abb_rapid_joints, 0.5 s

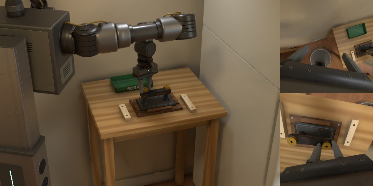R joints 94 64 -116 122 -70 -10 95, 387 -406 901, 0 0 -100, -78 63 1, 35. L joints 162 -9 -117 135 -31 16 -130, 336 19 1171, 34 0 -94, 1 -100 0, 110. Torso joints 783. Base. Camera -1361 -798 1930, 84 20 -51, 23 -97 -1
T_ROB_R: MoveAbsJ [94.5,63.5,-116.2,122.2,-69.9,-9.5,95.4], vmax, fine, tool0;
T_ROB_R: g_MoveTo 34.8;
T_ROB_L: MoveAbsJ [162.3,-8.6,-117.2,135.4,-30.8,15.9,-130.1], vmax, fine, tool0;
T_ROB_L: g_MoveTo 110.0;
Set_torso [782.9];
Set_base [0.0,0.0,0.0];

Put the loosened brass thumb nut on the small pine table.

T_ROB_R: MoveAbsJ [95.3,63.1,-117.5,122.1,-69.3,-9.4,60.3], vmax, fine, tool0;
T_ROB_R: g_MoveTo 19.8;
T_ROB_L: MoveAbsJ [162.2,-8.7,-117.2,135.4,-30.8,15.9,-130.1], vmax, fine, tool0;
